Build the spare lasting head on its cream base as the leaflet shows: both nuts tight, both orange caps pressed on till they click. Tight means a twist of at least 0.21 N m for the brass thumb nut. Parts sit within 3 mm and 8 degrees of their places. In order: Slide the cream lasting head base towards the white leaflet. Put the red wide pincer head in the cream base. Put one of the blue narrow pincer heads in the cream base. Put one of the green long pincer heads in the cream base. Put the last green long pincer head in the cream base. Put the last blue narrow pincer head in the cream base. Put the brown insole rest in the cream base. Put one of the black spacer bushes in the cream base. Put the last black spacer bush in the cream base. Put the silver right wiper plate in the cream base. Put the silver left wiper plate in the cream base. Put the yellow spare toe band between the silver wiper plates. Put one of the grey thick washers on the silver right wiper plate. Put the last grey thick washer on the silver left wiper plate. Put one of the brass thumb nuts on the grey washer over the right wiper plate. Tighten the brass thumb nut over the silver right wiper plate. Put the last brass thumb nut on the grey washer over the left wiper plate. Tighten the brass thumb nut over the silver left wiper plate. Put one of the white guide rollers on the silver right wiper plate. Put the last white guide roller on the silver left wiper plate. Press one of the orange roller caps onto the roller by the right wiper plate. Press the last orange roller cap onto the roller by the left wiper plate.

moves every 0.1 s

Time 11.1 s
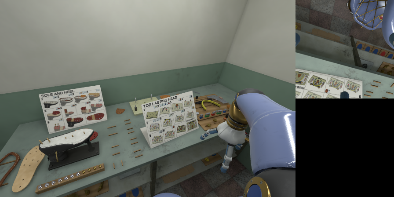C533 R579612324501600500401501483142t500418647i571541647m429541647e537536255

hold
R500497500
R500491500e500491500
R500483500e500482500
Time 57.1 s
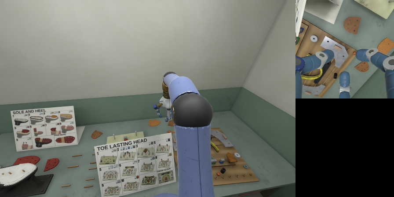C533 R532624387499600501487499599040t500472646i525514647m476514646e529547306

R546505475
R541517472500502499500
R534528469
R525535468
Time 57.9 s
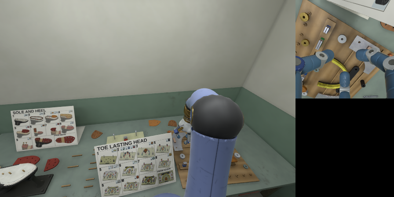C533 R557648362499600500490500599040t500472646i525514647m476514646e537542296

R511544473
R509543477
R506541484
R505539489
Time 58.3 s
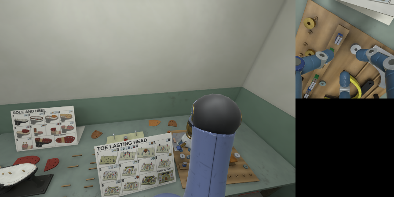C533 R560664353500600500491500600040t500472646i525514647m476514646e539544301

R503534494
R501528497
R500518499501501500500
R500508500
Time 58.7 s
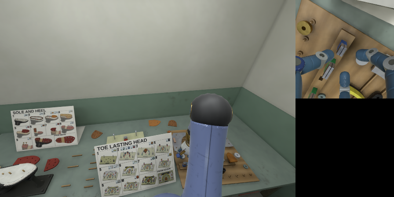C533 R561678351500600500491500600040t500472646i525514647m476514646e541549309

hold
hold
R499509501
R499518501
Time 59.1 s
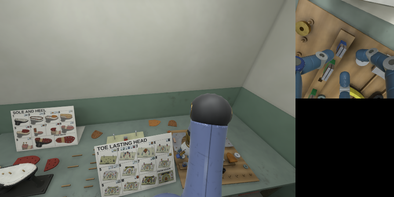C533 R561679351500600501491499600040t500472646i525514647m476514646e542550310

R499522502
R500519501500500500500
R500511500
hold
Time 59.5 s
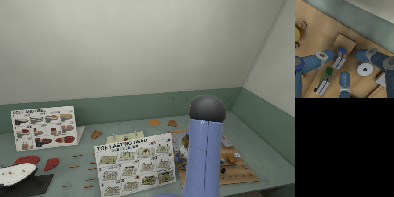C533 R561688352500600500491500600040t500472646i525514647m476514646e543554316

hold
Rt500502500i498499500m502499500
R500500500t500504500i496497500m504498500
Rt500504500
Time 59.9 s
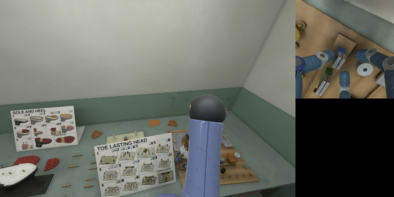C533 R561688352500600500491500600036t500474646i523513647m478513646e543554316

Rt500504500i496497500m504498500
Rt500504500i496498500m504498500
Rt500504500i496498500m504498500
Rt500504500i496498500m504498500
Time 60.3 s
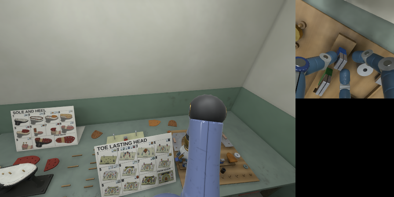C533 R561688352500600500491500600026t500479646i519510647m482511646e543554316

Rt500499500i496498500m504498500
Ri496498500m504498500
Ri495498500m504497500
Ri495497500m504497500
